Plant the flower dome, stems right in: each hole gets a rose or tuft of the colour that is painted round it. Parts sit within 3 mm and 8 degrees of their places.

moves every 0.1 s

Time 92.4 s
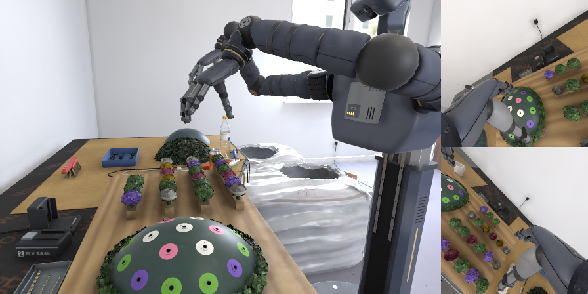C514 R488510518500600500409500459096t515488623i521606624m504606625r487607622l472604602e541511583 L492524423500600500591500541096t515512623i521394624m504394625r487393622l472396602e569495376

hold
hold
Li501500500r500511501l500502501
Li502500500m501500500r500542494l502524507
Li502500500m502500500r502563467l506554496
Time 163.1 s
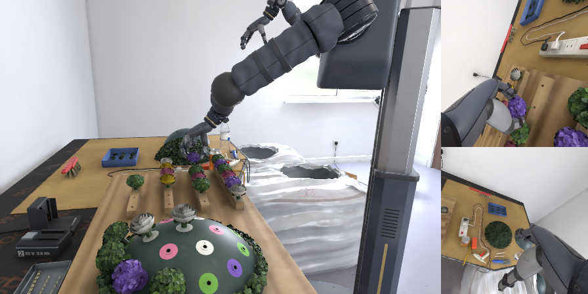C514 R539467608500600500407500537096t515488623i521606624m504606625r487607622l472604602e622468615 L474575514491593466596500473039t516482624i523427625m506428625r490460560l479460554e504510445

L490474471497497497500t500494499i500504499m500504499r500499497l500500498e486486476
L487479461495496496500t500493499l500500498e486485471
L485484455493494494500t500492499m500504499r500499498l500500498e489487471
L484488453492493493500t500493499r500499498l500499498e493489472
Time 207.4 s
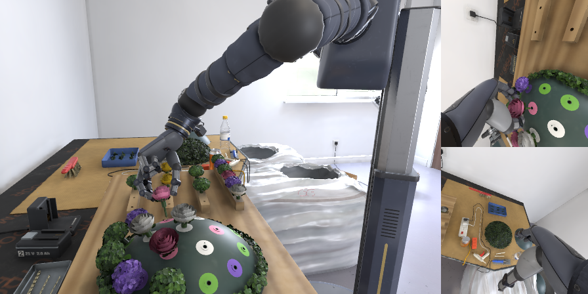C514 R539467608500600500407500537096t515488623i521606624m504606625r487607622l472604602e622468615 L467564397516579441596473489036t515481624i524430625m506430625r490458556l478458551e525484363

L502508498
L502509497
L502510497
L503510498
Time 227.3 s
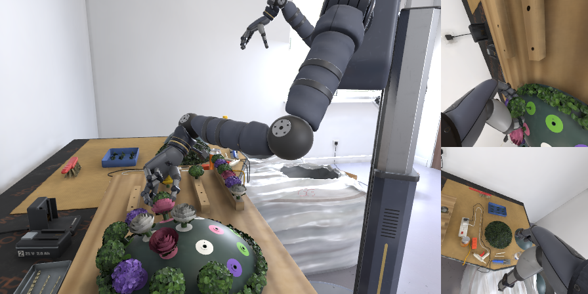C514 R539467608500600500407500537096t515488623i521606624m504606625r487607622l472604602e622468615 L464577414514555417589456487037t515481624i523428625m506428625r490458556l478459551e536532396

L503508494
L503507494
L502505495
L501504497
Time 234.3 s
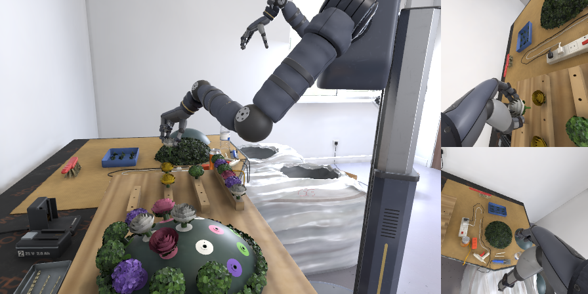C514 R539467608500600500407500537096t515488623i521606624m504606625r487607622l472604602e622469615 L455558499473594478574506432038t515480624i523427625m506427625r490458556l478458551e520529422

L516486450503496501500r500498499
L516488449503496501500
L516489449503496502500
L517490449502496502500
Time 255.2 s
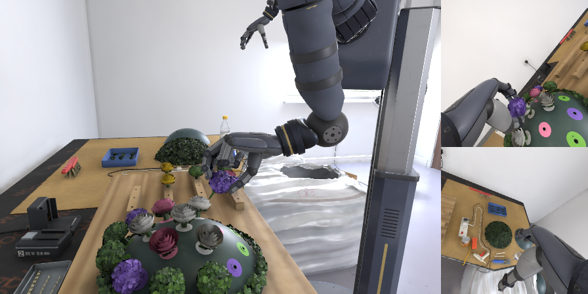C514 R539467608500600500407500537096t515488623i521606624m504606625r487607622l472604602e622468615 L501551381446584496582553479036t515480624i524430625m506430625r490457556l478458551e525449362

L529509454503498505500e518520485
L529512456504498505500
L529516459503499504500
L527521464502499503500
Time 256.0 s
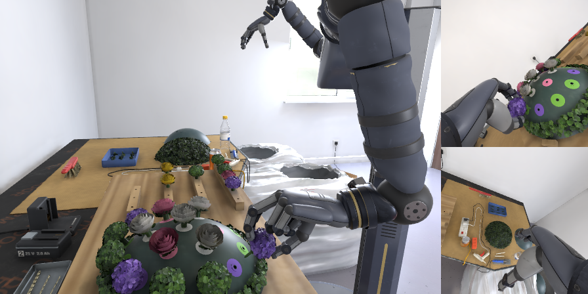C514 R539467608500600500407500537096t515488623i521606624m504606625r487607622l472604602e622468615 L517569356438578500577561485036t515480624i524430625m506430625r490457556l478458551e544471351

L493517504
L494509504
hold
hold
L500500500
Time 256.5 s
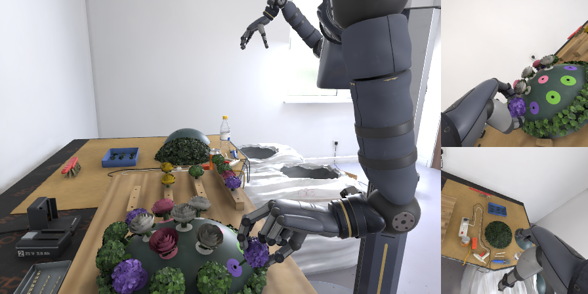C514 R539467608500600500407500537096t515488623i521606624m504606625r487607622l472604602e622468615 L516573357438579500578561485036t515480624i524430625m506430625r490457556l478458551e547475351

hold
L499501501
L498502502
L497503503
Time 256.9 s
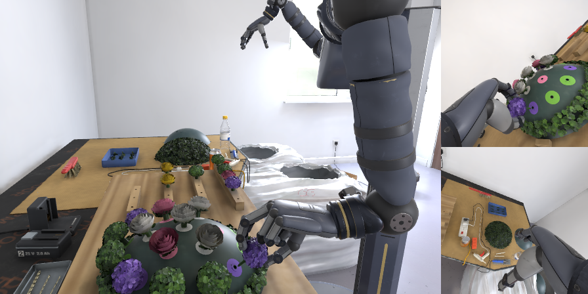C514 R539467608500600500407500537096t515488623i521606624m504606625r487607622l472604602e622468615 L515573358438579500578561485036t515480624i524430625m506430625r490457556l478458551e547475351

L496505504
L495506504
L495507503
L494508503
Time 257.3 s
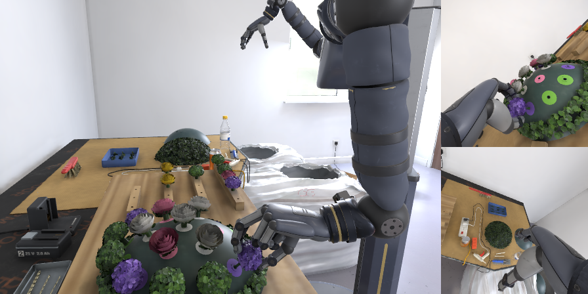C514 R539467608500600500407500537096t515488623i521606624m504606625r487607622l472604602e622468615 L513576360438579500578561485036t515480624i524430625m506430625r490457556l478458551e548477350

L494508504
L496507504
L497505502m500504500
L498503501
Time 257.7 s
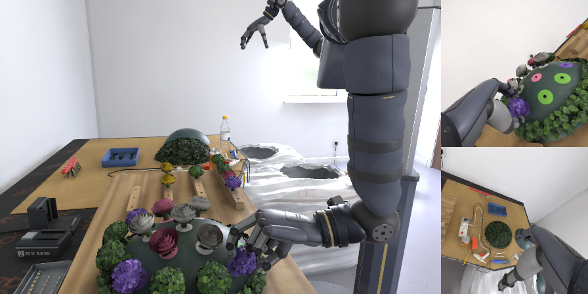C514 R539467608500600500407500537096t515488623i521606624m504606625r487607622l472604602e622468615 L511579361438579500578561485036t515480624i524430625m506430625r490457556l478458551e549479350

hold
hold
Lt500493499i500504499m500502499
L500499500t500499500i500501500m500501500
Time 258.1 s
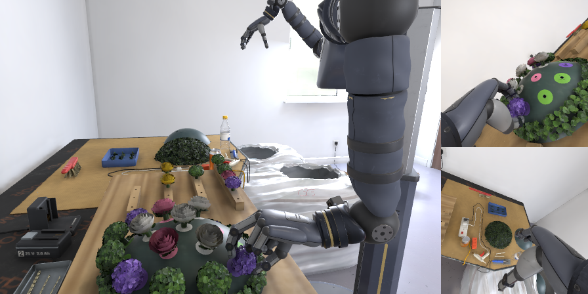C514 R539467608500600500407500537096t515488623i521606624m504606625r487607622l472604602e622468615 L511579361438579500578561485036t515480624i524429625m506429626r490457556l478458551e550480350

L501499500t500501500i500499500m500499500
L502498499t500502500i500497500m500497500
L504494497t500503500i500496500m500496500
L507489495t500506500i500493500m500492500r500501501l500501501
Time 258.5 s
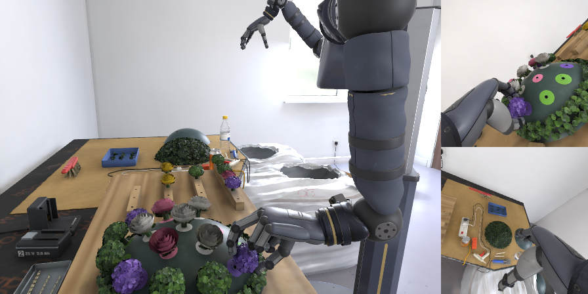C514 R539467608500600500407500537096t515488623i521606624m504606625r487607622l472604602e622468615 L512577360438579500578561485043t514484624i524426625m506425626r490457556l478458551e549478350

L510483494t501514500i500486500m500485500r501503503l500500503
L509478496t501510500r500502506l500501504
L500478505499500500500i500492500r500501504l501503504
L490481517498500499500t500501500r500500503l501502504
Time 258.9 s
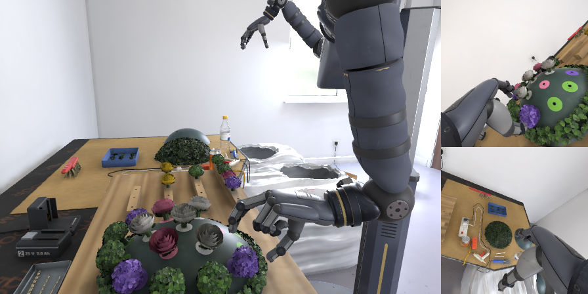C514 R539467608500600500407500537096t515488623i521606624m504606625r487607622l472604602e622468615 L514568361439579499578561484068t515495624i524412625m506412626r490460561l478461556e544471351

L480484530497501497500r500499504l501501504
L474488539496501496500
L473492545495501495500r500500503
L475495547494501494500l500500501
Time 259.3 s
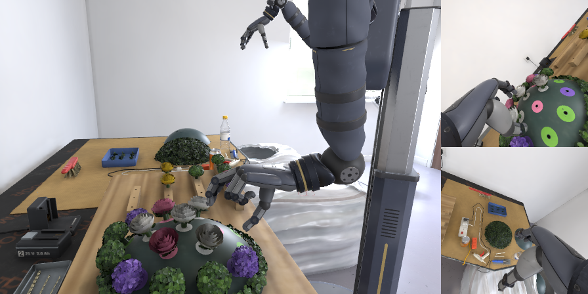C514 R539467608500600500407500537096t515488623i521606624m504606625r487607622l472604602e622468615 L503564378444583494582554479068t515495624i524412626m506412626r490460565l479461559e537463354

L477497547494501494500r500500501
L479498548494501494500r500500501
L481500549494502493500
L484501550494502493500
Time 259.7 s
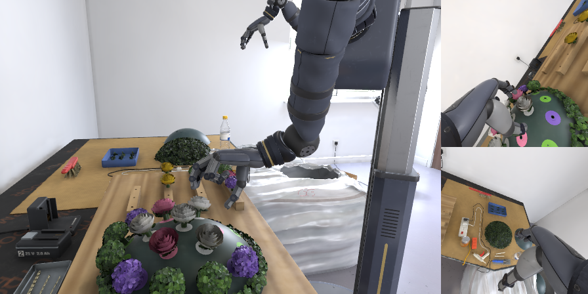C514 R539467608500600500407500537096t515488623i521606624m504606625r487607622l472604602e622468615 L494564399453587487586543473068t515495624i524412626m506412626r490460566l478461560e538465353

L487502551494501494500
L489502551493501494500
L491503551493502494500
L494504552494502494500
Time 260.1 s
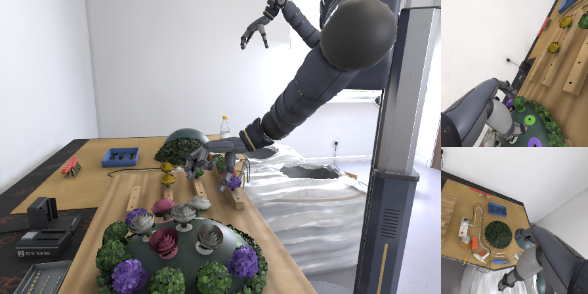C514 R539467608500600500407500537096t515488623i521606624m504606625r487607622l472604602e622468615 L490565422461589479590532469068t515495624i524412626m506412626r490460566l478461560e546487353

L497505552494501494500
L499506552493502494500
L502507552493502494500
L505507552493501494500
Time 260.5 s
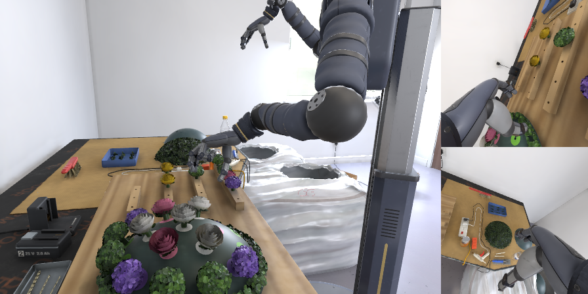C514 R539467608500600500407500537096t515488623i521606624m504606625r487607622l472604602e622468615 L491568444469590470591520465068t515495624i524412626m506412626r490460566l478461560e548516369

L508507552494501494500
L511508551494502494500e491538554
L513508550494502494500e491531555
L515509549494501494500e494526555
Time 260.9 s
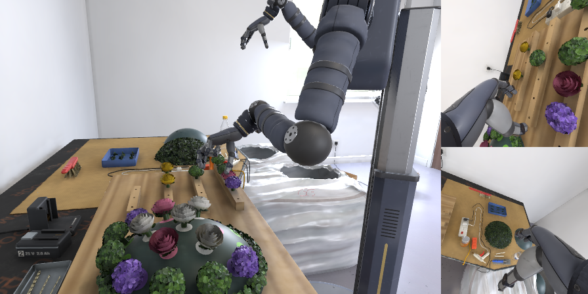C514 R539467608500600500407500537096t515488623i521606624m504606625r487607622l472604602e622469615 L496571467477589462592508461068t515495624i524412626m506412626r490460566l478461560e544534393

L518510547495501495500e499521553
L520509544496501496500e502516548
L519509536498500497500
L516509528499500499500
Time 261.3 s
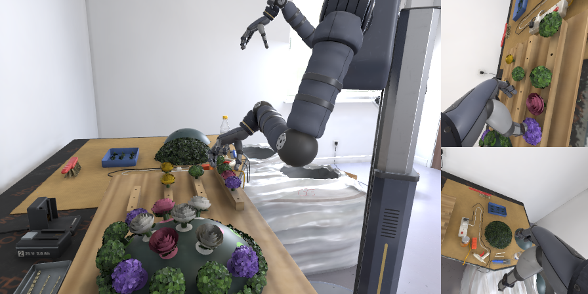C514 R539467608500600500407500537096t515488623i521606624m504606625r487607622l472604602e622469615 L504575484481588457592500461068t515495624i524412626m506412626r490460566l478461560e545541414

L512508517
L507506509
hold
L500501501
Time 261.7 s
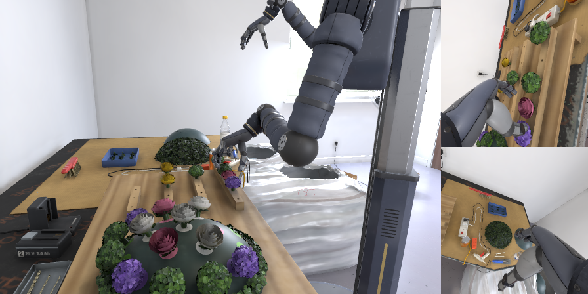C514 R539467608500600500407500537096t515488623i521606624m504606625r487607622l472604602e622469615 L507577488481588457592501460068t515495624i524412626m506412626r490460566l478461560e547543419

hold
hold
L500506499500500499500t500495500i500504500m500504500
L500512499m500505500
L500514499t500495500i500505500m500505500
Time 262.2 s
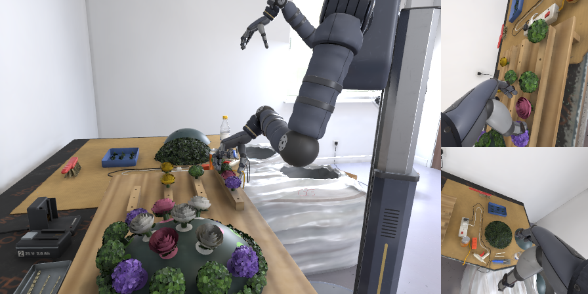C514 R539467608500600500407500537096t515488623i521606624m504606625r487607622l472604602e622469615 L507580488482588457592500460062t515491624i524415625m506415626r490460566l478461560e547543419

L500513500t500495500i500505500m500505500
L501510500t500495500i500505500m500505500
L501507500t500496500i500505500m500506500
Lt500496500i500505500m500506500
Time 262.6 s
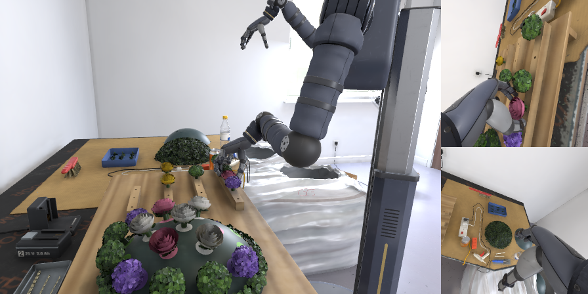C514 R539467608500600500407500537096t515488623i521606624m504606625r487607622l472604602e622469615 L507585488482588457592500460050t515486624i524421626m506421626r490460566l478461560e548543419

L500501500t500496500i500505500m500506500
Lt500501500i500505500m500501500
Lt500499500i500501500m500502499
Lt500494500i500502500m500503499r500500499l501500499
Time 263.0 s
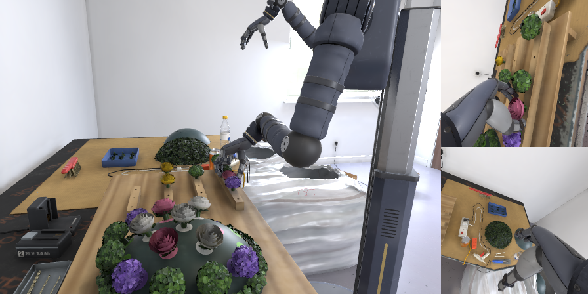C514 R539467608500600500407500537096t515488623i521606624m504606625r487607622l472604602e622469615 L507585488482588457592500460047t515487624i524425626m506424626r490460566l478461560e549543419

Lt501488499i499503500m500505499r500500497l501500497
Lt501487498i499505499m500506498
L500499499r500500497l501500497
L499494499t501488498i500507498m500508498r500500497l501500497
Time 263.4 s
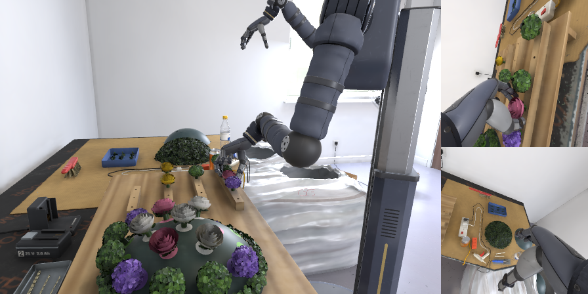C514 R539467608500600500407500537096t515488623i521606624m504606625r487607622l472604602e622469615 L507585488482588457592500460043t515483624i523425625m506425625r490460563l479461557e549543419

L499488499i500507499r500500497
L499482498r500500497l500500498e494498499
L498480493500499501500m500506499r500499497l500500498e493497495
L493482481500497501500
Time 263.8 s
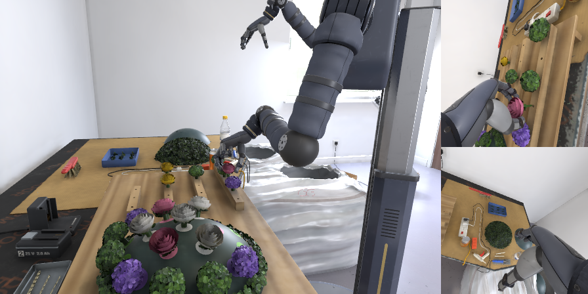C514 R539467608500600500407500537096t515488623i521606624m504606625r487607622l472604602e622469615 L506578487481588457592500461039t516482624i524428625m506427625r490460559l479461554e547543417

L489485468500494502500
L488487458501490503500i499504499r500499498l500499499
L488488453502486505500
L489488452502484506500e504491469
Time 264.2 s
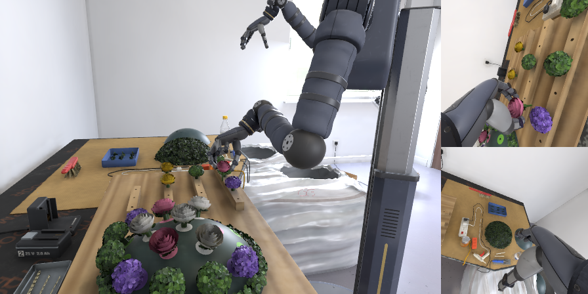C514 R539467608500600500407500537096t515488623i521606624m504606625r487607622l472604602e622469615 L501572470484588456597505475038t516482624i524428625m506428625r490459557l479460552e547540405

L490489452501484506500t500490499r499499499l500499499e504490469
L492490451501484506500e507490470
L494491450501483506500e509489470
L496491450502483506500e517491474
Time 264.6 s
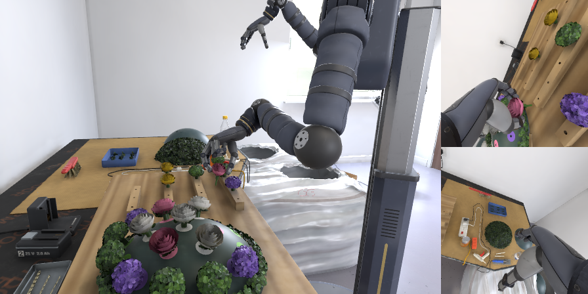C514 R539467608500600500407500537096t515488623i521606624m504606625r487607622l472604602e622468615 L498567448487588455599515499038t516481624i524428625m506428625r490458556l478459551e550535392

L497491451502484506500e531496480
L499492451501484505500e541500486
L501492450501483505500e540498489
L503493450501483506500e539497491
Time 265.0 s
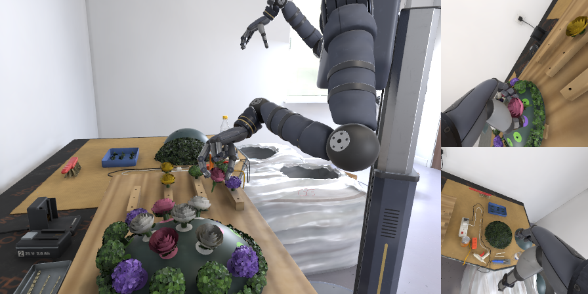C514 R539467608500600500407500537096t515488623i521606624m504606625r487607622l472604602e622468615 L497563426491589455594522525037t516481624i524428625m506428625r490458556l478459551e566534384

L503494450501483506500e532493488
L505494450501483506500
L506495450501484506500t499489498i500505499m500506499r500499499l500499500
L508496451501486505500
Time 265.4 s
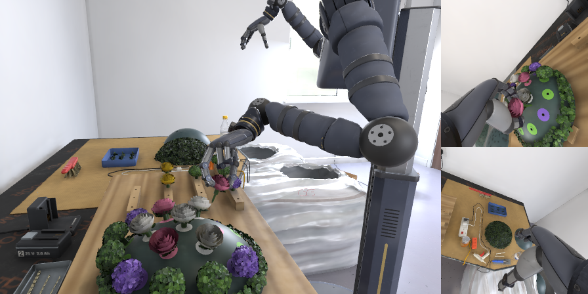C514 R539467608500600500407500537096t515488623i521606624m504606625r487607622l472604602e622468615 L499561404494589456583529548037t515481624i524428625m506428625r490458556l478459551e578529377

L509497454501488504500
L508499462500492503500e518483484
L507501471500496502500
L503504483
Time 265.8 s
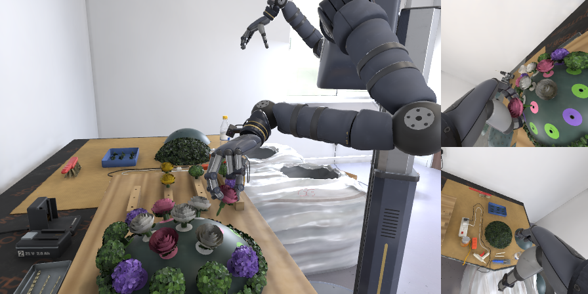C514 R539467608500600500407500537096t515488623i521606624m504606625r487607622l472604602e622469615 L503560387496590456575532558037t515480624i524429625m506428625r490457556l478458551e587521371

L500506492
L499505497
hold
hold
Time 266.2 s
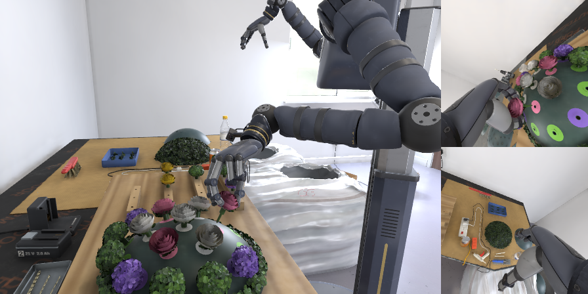C514 R539467608500600500407500537096t515488623i521606624m504606625r487607622l472604602e622468615 L503562384495590456574532558036t515480624i524429625m506428625r490457556l478458551e588521370

hold
L501503500
L501506500
L500507499
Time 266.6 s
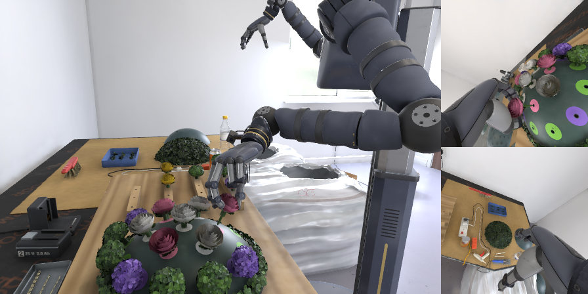C514 R539467608500600500407500537096t515488623i521606624m504606625r487607622l472604602e622468615 L503564384496590456574532558036t515480624i524429625m506428625r490457556l478458551e588521370

L498507499
L496509499t501489498
L496510499
L496510499
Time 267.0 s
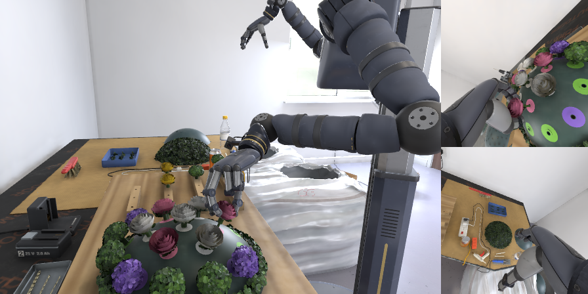C514 R539467608500600500407500537096t515488623i521606624m504606625r487607622l472604602e622468615 L502568384496590456574532558036t515480624i524429625m506428625r490457556l478458551e588522371

L497509500
L498507500
L498504500
L499502500e497499498
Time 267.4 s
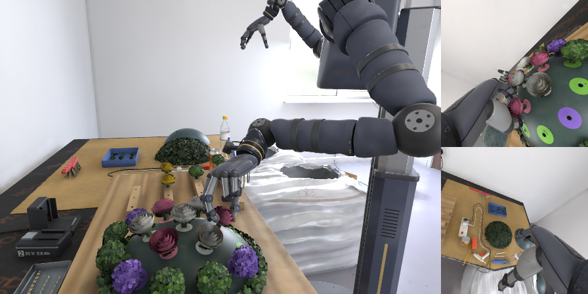C514 R539467608500600500407500537096t515488623i521606624m504606625r487607622l472604602e622468615 L501570384496590456574532558036t515480624i524429625m506428625r490457556l478458551e587523372

hold
hold
Lt501492499i499503500m500504499
L501499500t500497500i500501500m500502500
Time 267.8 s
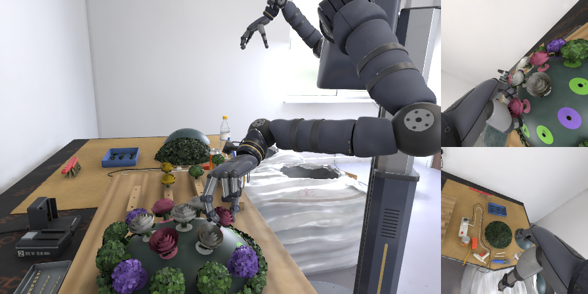C514 R539467608500600500407500537096t515488623i521606624m504606625r487607622l472604602e622469615 L501571384495590456574532558037t515480624i524428625m506428625r490457556l478458551e586523372

L501498500t500501500i500499500m500499500
L501497500t500502500i500498500m500498500
L503492500t500503500i500497500m500497500
L505487502t500504500i500496500m500496500
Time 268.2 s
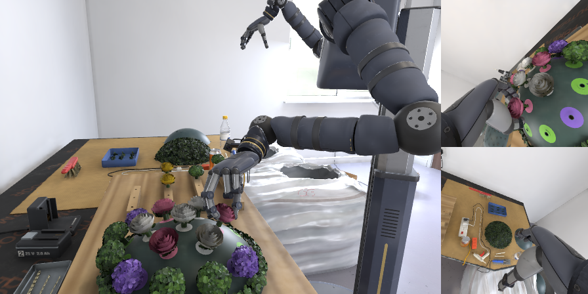C514 R539467608500600500407500537096t515488623i521606624m504606625r487607622l472604602e622469615 L502568384496590456574532558043t515483624i524426625m506425625r490457556l478458551e587522371

L506482507t500511500i500488500m500487500r500502504l501502503
L505480514500501499500t500512500i500487500m500487500r500501504l500501503
L500485528500504498500t500508500r500502507l501502505e487508506
L495492542500507498500l500501503e479516512
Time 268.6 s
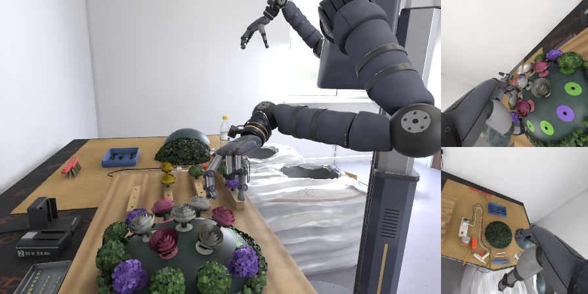C514 R539467608500600500407500537096t515488623i521606624m504606625r487607622l472604602e622468615 L503561393495590456577531555067t515494624i524413625m506412625r490459562l478460555e585523372

L491497549500511496500r500500504l500500502e475519516
L489500552500514495500r500500502l500500502
L489502553500516495500r500500502
L489504553500516495500r500500502
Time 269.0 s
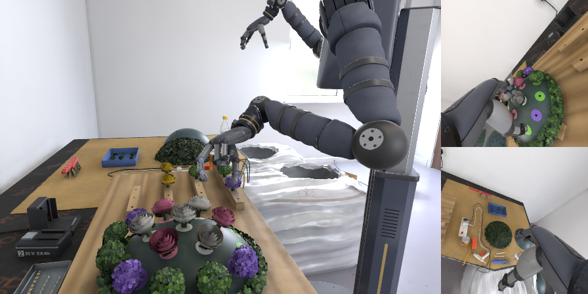C514 R539467608500600500407500537096t515488623i521606624m504606625r487607622l472604602e622468615 L498561416492590457589525537068t515495624i524412625m506412625r490460565l478460558e574532381

L488505552501516495500l501500501
L488506552501517494500r500500501l501500501e475513524
L488506553501517494500e475512525
L488506552501516495500l500500501e477511528
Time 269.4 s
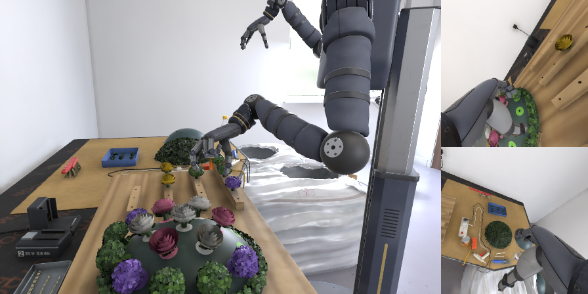C514 R539467608500600500407500537096t515488623i521606624m504606625r487607622l472604602e622469615 L493564440489591459598517514068t515495624i524412625m506412625r490460566l479461559e564538392

L488507552501516495500e478509529
L487508552501516495500
L487509551501516495500
L487509551501516495500
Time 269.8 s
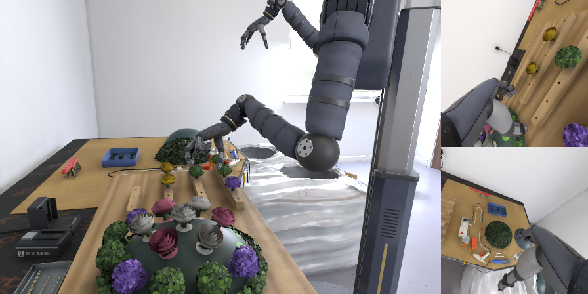C514 R539467608500600500407500537096t515488623i521606624m504606625r487607622l472604602e622468615 L487567463487592462599510490068t515495624i524412625m506412625r490460566l478461559e554542406

L488510551501516494500
L488510551501516494500
L487511551501515495500
L487512549501513496500e478496529
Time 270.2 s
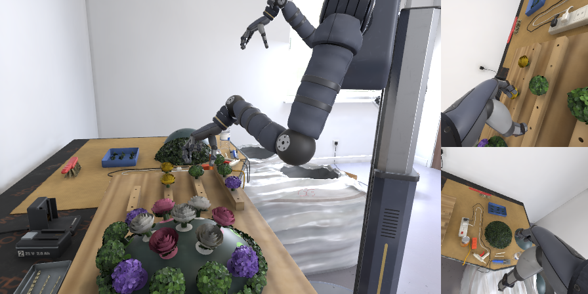C514 R539467608500600500407500537096t515488623i521606624m504606625r487607622l472604602e622468615 L481572486487593466594501467068t515495624i524412625m506412625r490460566l478461559e546543420

L489512542501509498500e475492522
L491511532501505499500e479492518
L494510520501502499500
L497508511
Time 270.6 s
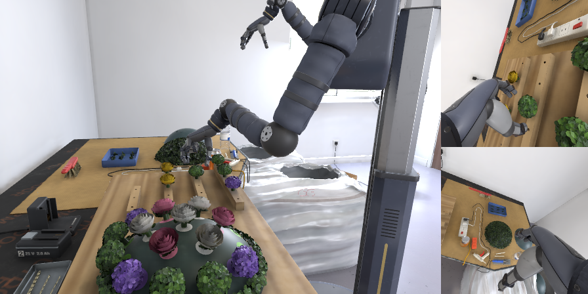C514 R539467608500600500407500537096t515488623i521606624m504606625r487607622l472604602e622468615 L478577498486593467592500460068t515495624i524412625m506412625r490460566l478461559e537540429

L500504505
hold
hold
hold
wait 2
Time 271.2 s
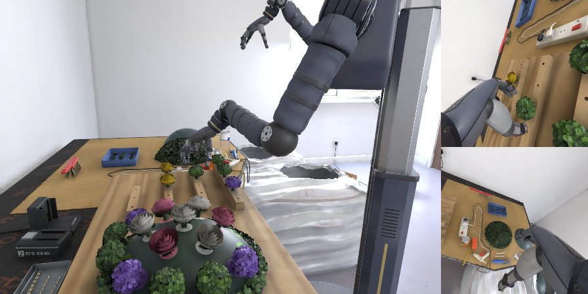C514 R539467608500600500407500537096t515488623i521606624m504606625r487607622l472604602e622468615 L478577499486593467592500460068t515495624i524412625m506412625r490460566l478461559e537540430

L500506499t500494500i500506500m500505500
L500513499
L500515500t500495500i500506500m500505500
L500513500t500495500i500506500m500505500
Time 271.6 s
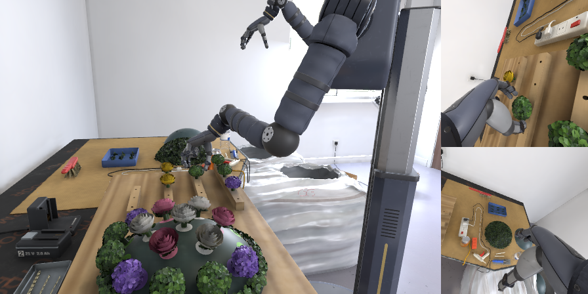C514 R539467608500600500407500537096t515488623i521606624m504606625r487607622l472604602e622468615 L478582499486593467592500461057t515490624i524418625m506417625r490460566l478461559e538540430

L500510500m500505500
L501507500t500496500i500505500m500505500
Lt500496500i500505500m500505500
Lt500496500m500505500
